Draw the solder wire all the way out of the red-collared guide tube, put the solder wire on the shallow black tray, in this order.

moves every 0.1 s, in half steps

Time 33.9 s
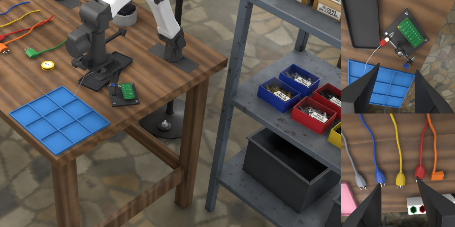C542 R357784702502600502577500436075 L471786608501600502577500437075

L500500500500500500461
L499498502499504502500
L496492505499510502500
L493488508497516503500
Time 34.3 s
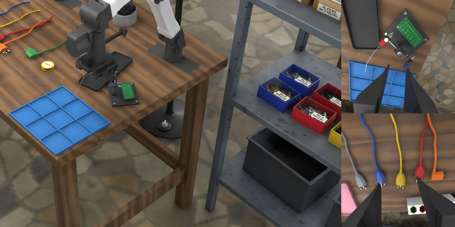C542 R357784702502600502577499436075 L471785609500600501575501434036

L485482514494524506500
L479478518492532510500
L477482520494536511500
L474488521494536511500
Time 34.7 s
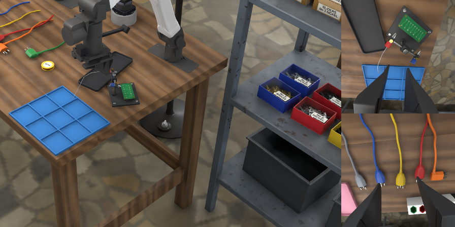C542 R357784702502600502577499436075 L467782612494600498559502419036

L474496523493536508500
L475498525493536508500
L475498525494534511500
L478498522494532511500
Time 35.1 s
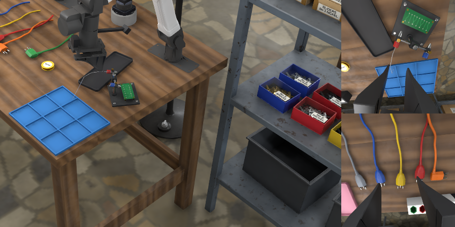C542 R357784702502600502577499436075 L463782616489599497540501409036

L481498521495528509500
L484498516496522507500
L488496511496516505500
L492496506497510503500
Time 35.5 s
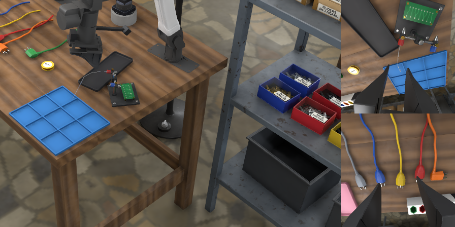C542 R357784702502600502577499436075 L460782620484599496525500403036

L495498503
hold
hold
L497500501
L497510501501494503500
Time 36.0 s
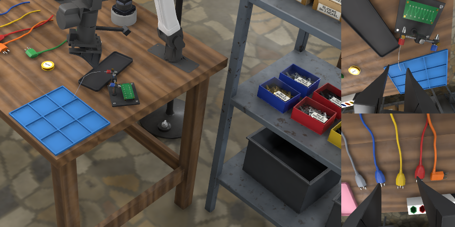C542 R357784702502600502577499436075 L460783619484599496525500403036

L497520501501486503500
L499530504501480503500
L499536502503476503500
L503534499503478503500
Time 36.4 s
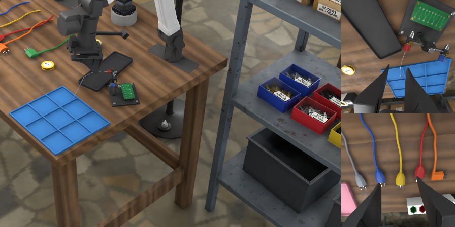C542 R357784702502600502577499436075 L460789620483599496538502407036

L501526496501482503500
L501516496
hold
hold
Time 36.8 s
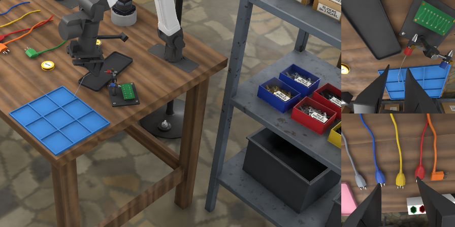C542 R357784702502600502577499436075 L460791620483598495543503410036

L500502500500498500464
hold
hold
hold
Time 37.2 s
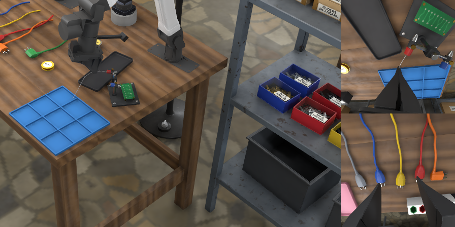C542 R357784702502600502577499436075 L460791620483598495543503410000

hold
hold
L497496497494500511500
L489490494491498520500
L477486494491498520500
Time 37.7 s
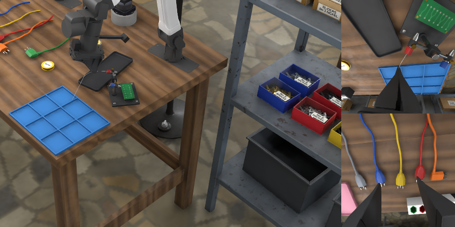C542 R357784702502600502577499436075 L458790619476597491543503410000

L465484493494500513500
L464486488
L462488488499500504500
L461492489499500504500
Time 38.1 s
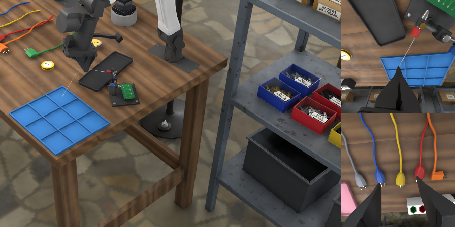C542 R357784702502600502577499436075 L451788617471595489543503410000

L466494493
L478496497
hold
L499502502
hold
L501502504
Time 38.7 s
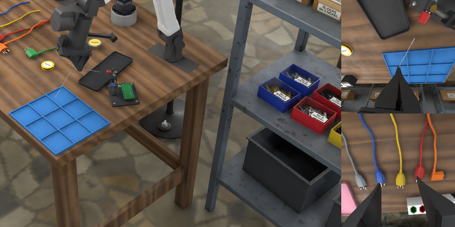C542 R357784702502600502577499436075 L448787616470595489543503410000

L501500515500496494500
L505496529497492489500
L513494551495488484500
L524490569492486480500
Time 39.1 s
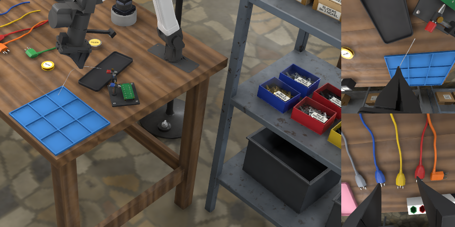C542 R357784702502600502577499436075 L448787622477596486547499412000

L538490584492484479500
L547494589490482478500
L551498588491482476500
L554502587491482476500
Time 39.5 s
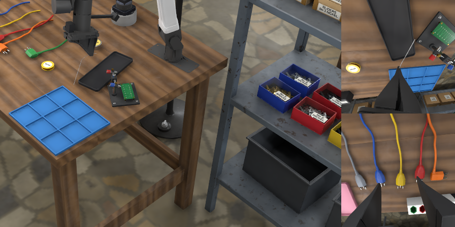C542 R357784702502600502577499436075 L456786639494598479556486418000

L549514575494484481500
L541528560494488485500
L531540542495492490500
L522546530
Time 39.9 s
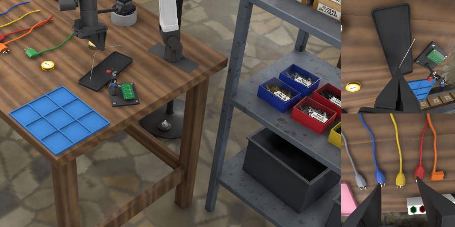C542 R357784702502600502577499436075 L464791651507597475561476424000

L512548521
L507550517
L501552511
L498554506
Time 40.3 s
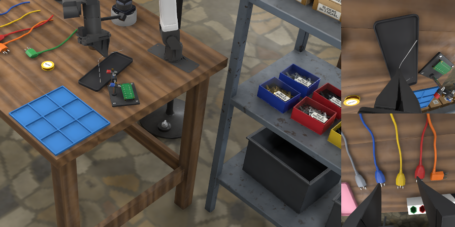C542 R357784702502600502577499436075 L466801655507597475561476425000

L498548499
L501538498
L502522501
L502510501
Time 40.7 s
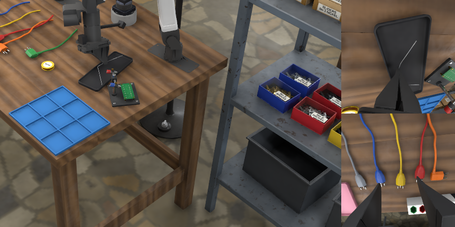C542 R357784702502600502577499436075 L466808655507597475561476425000

hold
hold
L500504500499500497513
hold
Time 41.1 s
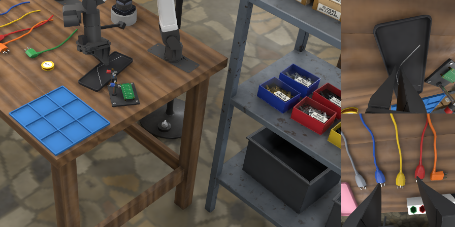C542 R357784702502600502577499436075 L466808655508596475561475425009

L499502497500500500500
hold
L499492502
L499476504
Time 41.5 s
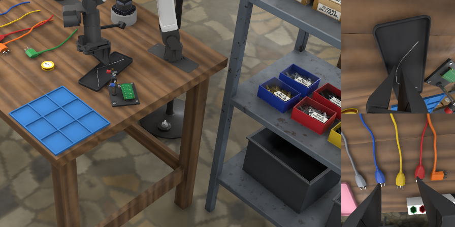C542 R357784702502600502577499436075 L466808655508596475561475425013

L497450503499500502540
L494426506499500502540
L495416509499500502540
L496418507500500500525
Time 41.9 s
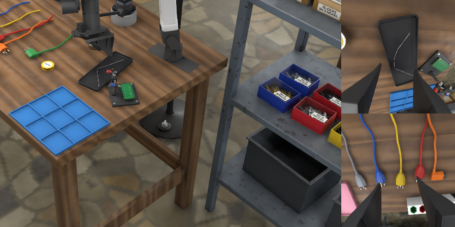C542 R357784702502600502577499436075 L465794656508596475561475425075

L498432506500500500500
L499450504
L501466504
hold
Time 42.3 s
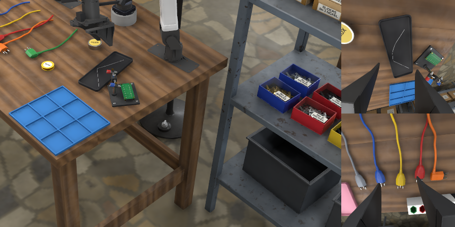C542 R357784702502600502577499436075 L465786657508596475561475425075

hold
hold
hold
hold
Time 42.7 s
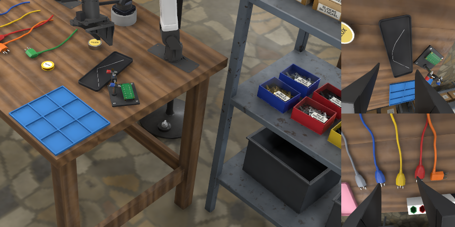C542 R357784702502600502577499436075 L465786657508596475561475425075

hold
hold
hold
hold
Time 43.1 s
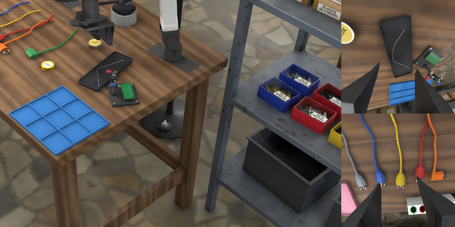C542 R357784702502600502577499436075 L465786657508596475561475425075

done
